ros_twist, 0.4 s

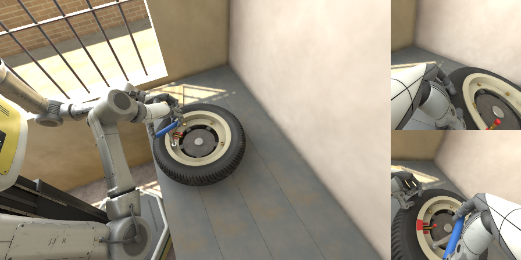R 489 18 217, 2 -1 -100, 98 22 2, 85, tips 10 -3 134, 24 87 136, 7 110 135, -11 94 131. L 548 166 107, 27 -76 -59, -94 -34 0, 18, tips 16 -27 122, 18 -75 123, 7 -47 80, -11 -44 71. Base. Camera 481 -449 768, 15 58 -80, 91 -40 -12

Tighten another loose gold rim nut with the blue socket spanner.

right_twist: {linear: {x: 0.011, y: 0.013, z: -0.002}, angular: {x: 0.00, y: 0.00, z: -0.07}}
right_gripper: {position: 0.074}
right_thumb: {thumb_x: 0.001, thumb_y: 0.002, thumb_z: 0.001}
right_index: {index_x: 0.000, index_y: -0.001, index_z: 0.000}
right_middle: {middle_x: 0.000, middle_y: -0.001, middle_z: -0.001}
right_ring: {ring_x: 0.000, ring_y: 0.000, ring_z: 0.000}
left_twist: {linear: {x: 0.000, y: 0.000, z: 0.000}, angular: {x: 0.00, y: 0.00, z: 0.00}}
left_gripper: {position: 0.021}
left_thumb: {thumb_x: 0.000, thumb_y: 0.000, thumb_z: 0.000}
left_index: {index_x: 0.000, index_y: 0.000, index_z: 0.000}
left_middle: {middle_x: 0.000, middle_y: 0.000, middle_z: 0.000}
left_ring: {ring_x: 0.000, ring_y: 0.000, ring_z: 0.000}
cmd_vel: {linear: {x: 0.000, y: 0.000}, angular: {z: 0.000}}
